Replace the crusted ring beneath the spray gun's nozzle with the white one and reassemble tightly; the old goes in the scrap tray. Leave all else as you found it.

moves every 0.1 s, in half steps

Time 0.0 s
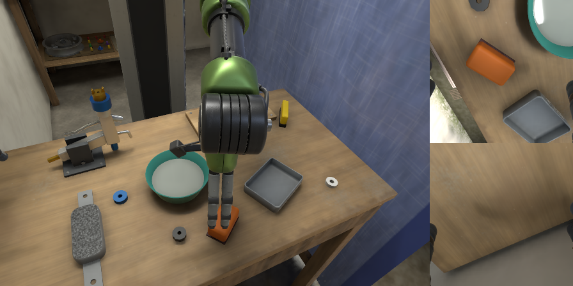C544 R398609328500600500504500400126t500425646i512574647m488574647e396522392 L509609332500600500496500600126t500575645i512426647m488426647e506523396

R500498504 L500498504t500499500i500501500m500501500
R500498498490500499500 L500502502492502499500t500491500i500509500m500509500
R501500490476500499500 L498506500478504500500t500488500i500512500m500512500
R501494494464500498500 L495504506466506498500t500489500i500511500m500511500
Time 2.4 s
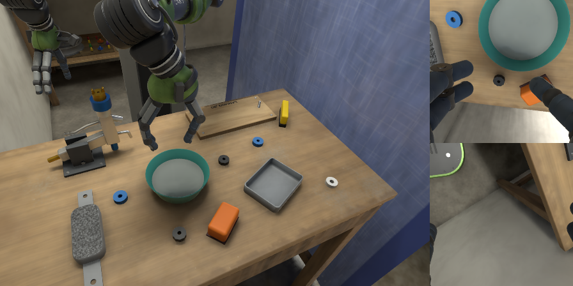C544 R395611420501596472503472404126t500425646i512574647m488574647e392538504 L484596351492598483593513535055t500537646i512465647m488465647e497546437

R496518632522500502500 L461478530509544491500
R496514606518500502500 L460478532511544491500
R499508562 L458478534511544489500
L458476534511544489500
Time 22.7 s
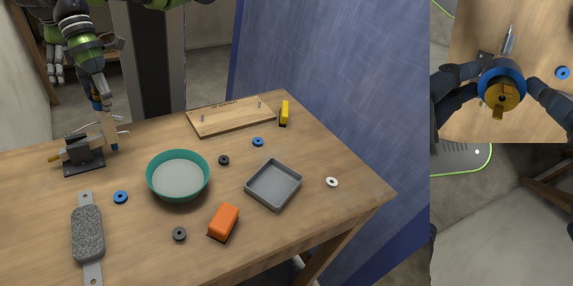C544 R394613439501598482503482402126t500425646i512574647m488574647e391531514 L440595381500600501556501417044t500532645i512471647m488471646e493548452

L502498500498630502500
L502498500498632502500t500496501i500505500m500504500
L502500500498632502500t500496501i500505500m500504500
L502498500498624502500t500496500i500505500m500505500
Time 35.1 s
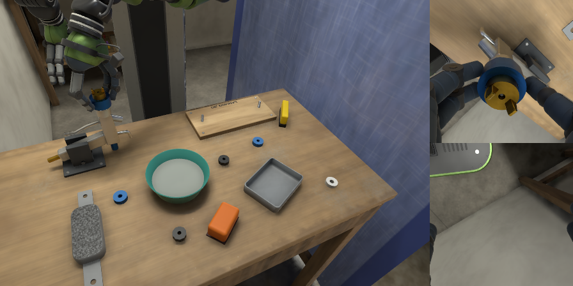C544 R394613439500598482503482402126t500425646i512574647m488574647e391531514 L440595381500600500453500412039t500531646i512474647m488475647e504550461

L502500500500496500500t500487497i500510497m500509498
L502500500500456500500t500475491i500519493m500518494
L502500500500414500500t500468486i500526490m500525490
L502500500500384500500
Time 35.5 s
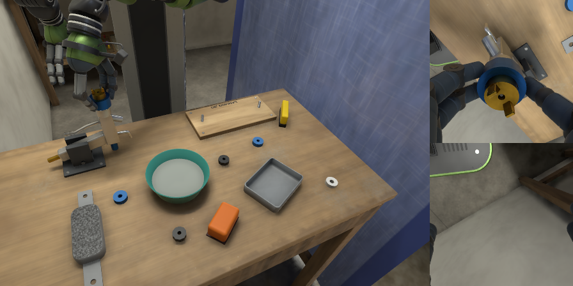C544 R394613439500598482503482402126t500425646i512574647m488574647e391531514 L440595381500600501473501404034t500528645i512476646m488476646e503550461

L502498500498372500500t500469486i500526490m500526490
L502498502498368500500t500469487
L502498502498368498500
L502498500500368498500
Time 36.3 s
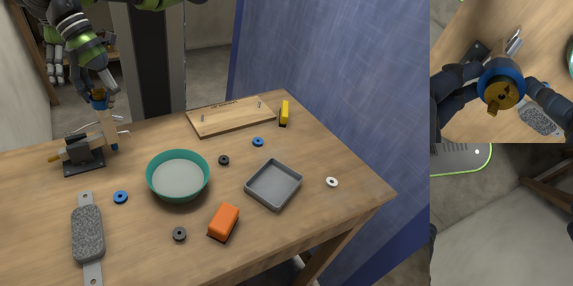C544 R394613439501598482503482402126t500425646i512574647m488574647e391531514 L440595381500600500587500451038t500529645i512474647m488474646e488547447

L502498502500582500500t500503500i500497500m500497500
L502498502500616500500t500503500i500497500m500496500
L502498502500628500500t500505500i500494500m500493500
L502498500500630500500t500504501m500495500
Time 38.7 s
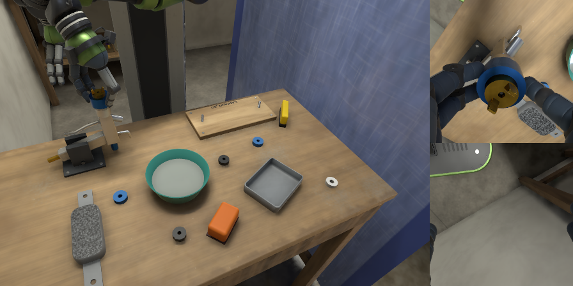C544 R394613439501598482503482402126t500425646i512574647m488574647e391531514 L440594381500600500589500454034t500527644i512476646m488476646e488547447

hold
hold
hold
hold
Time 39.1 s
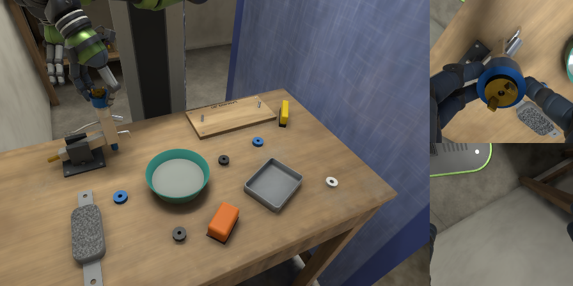C544 R394613439500598482503482402126t500425646i512574647m488574647e391531514 L440594381500600500589500454034t500527644i512476646m488476646e488547447

L500504500t500484495i500514496m500513496
L500508500500506500500t500499500i500501500m500501500
L502508502500544502500t500501500i500499500m500499500
L502504502500588502500t500502500i500498500m500498500
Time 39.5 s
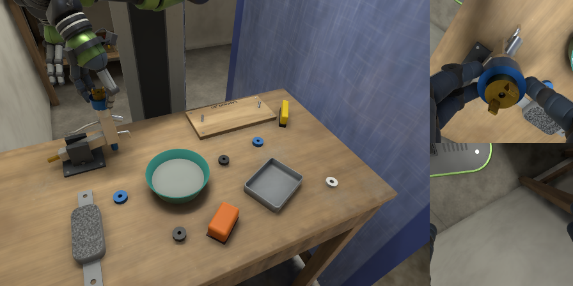C544 R394613439501598482503482402126t500425646i512574647m488574647e391531514 L440595381500600501581501442038t500530644i512474647m488474646e489547448

L502500502500622500500t500503500i500497500m500497500
L502498502498634500500t500496500i500504499m500504499
L502498502498636502500t500483496i500515496m500514496
L504498500498628502500t500471490i500523493m500523493
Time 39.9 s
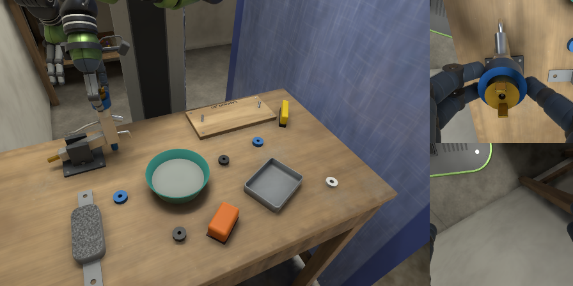C544 R394613439500598482503482402126t500425646i512574647m488574647e391531514 L440595381500600501516501401036t500529644i512476646m488476646e498549456

L502498500498592502500t500469487i500524491m500524491
Lt500469487i500524491m500524491
hold
L502498500498496502500
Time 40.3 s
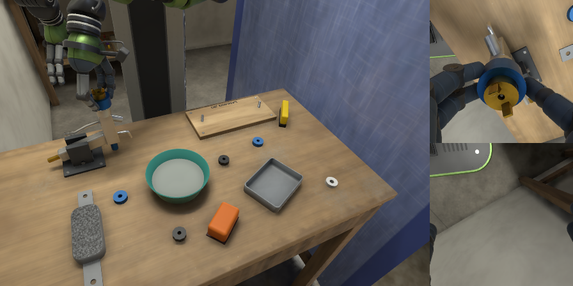C544 R394613439500598482503482402126t500425646i512574647m488574647e391531514 L440595381500600501486501401034t500528644i512476646m488476646e502550460

L502498500500454500500
L502498500500410500500
L500498500500378500500
L500498500498366500500
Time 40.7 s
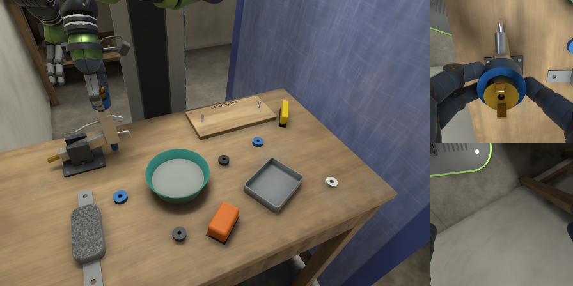C544 R394613439500598482503482402126t500425646i512574647m488574647e391531514 L440595381500600501527501404034t500528644i512476646m488476646e498549456

L500498500498364498500
L502496500498370498500
L502492500500410498500
L502490500500452498500
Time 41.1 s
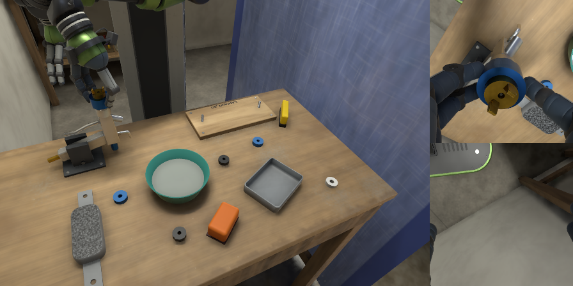C544 R394613439501598482503482402126t500425646i512574647m488574647e391531514 L440594381500600500587500451034t500527644i512476646m488476646e489547448

hold
L502496502
hold
hold
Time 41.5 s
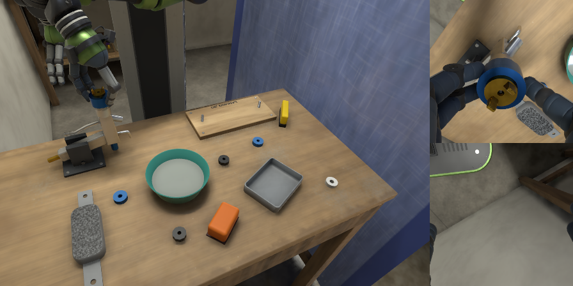C544 R394613439500598482503482402126t500425646i512574647m488574647e391531514 L441594381500600500589500454034t500527644i512476646m488476646e488547447

hold
L500482502500502502500t500474491i500521493m500521493
L500466502498504502500t500478493i500518495m500518495
L502454502496506504500t500480494i500516495m500516495
L502450502493508505500t500482495i500515496m500515496
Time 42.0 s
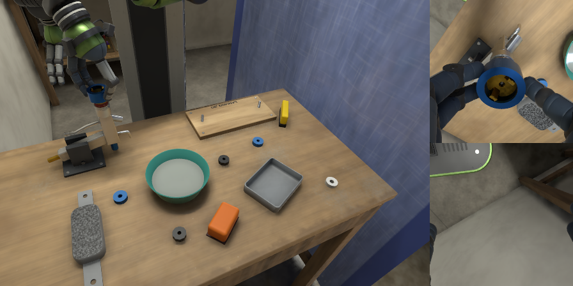C544 R394613439501598482503482402126t500425646i512574647m488574647e391531514 L440589381499600499588500453035t500528644i512476646m488476646e488547447

L504450502493508507500t500484496
L506448505493510507500i500514496m500514496
L517440510491512507500t500485496i500513496m500513496
L534436522489512507500
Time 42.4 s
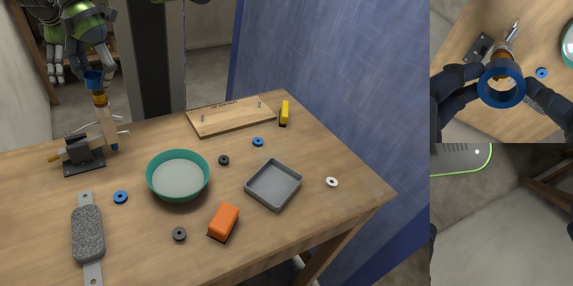C544 R394613439501598482503482402126t500425646i512574647m488574647e391531514 L441580381495600495585502447035t500528644i512476646m488476646e490548449

L562446539489510507500t500485496i500512496
L585466554i500512497m500512497
L594504559502498498500
L587544554511490493500
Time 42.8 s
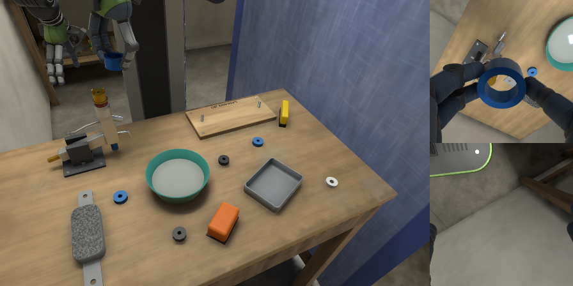C544 R394613439501598482503482402126t500425646i512574647m488574647e391531514 L451573388491599491583502444035t500528644i512476646m488476646e501549459

L566582541515484488500t500486497
L547606529516484486500
L530620519511488489500
L521626514
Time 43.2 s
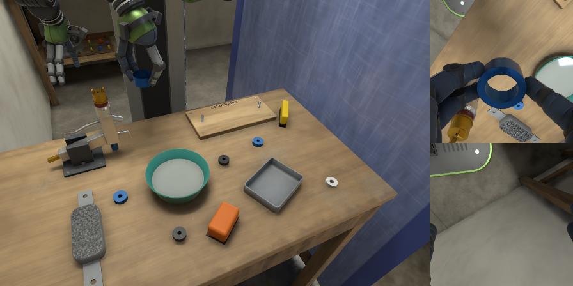C544 R394613439500598482503482402126t500425646i512574647m488574647e391531514 L463590395499600499587501452035t500528645i512476647m488476646e507549465

L517628512502500498500
L513628509
L509628507
L506626505
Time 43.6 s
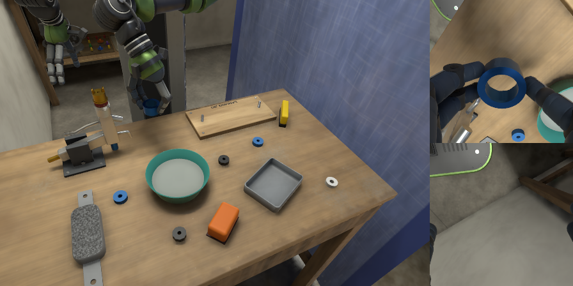C544 R394613439500598482503482402126t500425646i512574647m488574647e391531514 L466613397500600500588500452035t500528645i512476647m488476646e509549467

L504612502
L502596500
L500570500
L502550502
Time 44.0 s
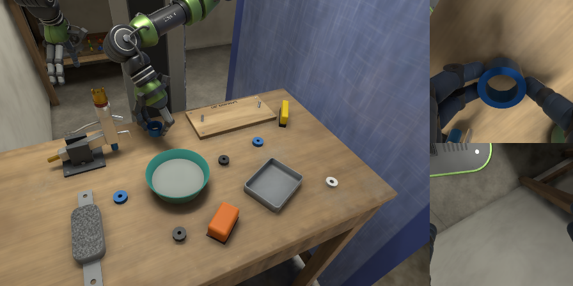C544 R394613439500598482503482402126t500425646i512574647m488574647e391531514 L466631397500600500587500452035t500528645i512476647m488476646e507549465

L502532502
L500524500500502500500
hold
L500506500
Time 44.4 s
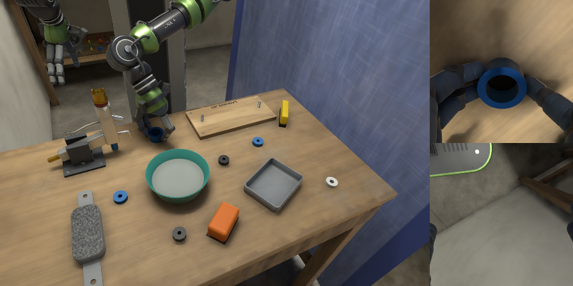C544 R394613439500598482503482402126t500425646i512574647m488574647e391531514 L466635397500600500587500451035t500528645i512476646m488476646e506549464

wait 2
Lt500493499i500506499m500506499
L500502500500498500500t500501500i500501500m500501500
Lt500501500i500498500m500499500
L502500500500500500500t500502500i500497500m500497500
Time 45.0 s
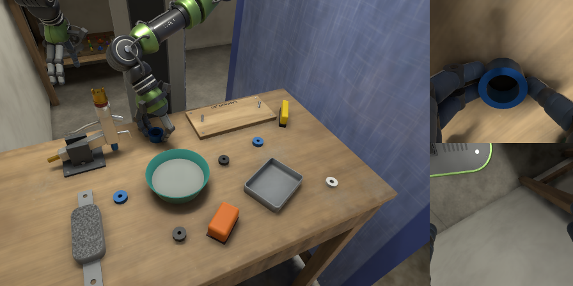C544 R394613439500598482503482402126t500425646i512574647m488574647e391531514 L466635397500600500587500452038t500531645i512475647m488475646e506550464

L502478500t500503500i500496500m500496500
L502452500500502500500t500507500i500491500m500490500
L500418500500504500500t500505500m500492500
L498394500500508500500t500502500
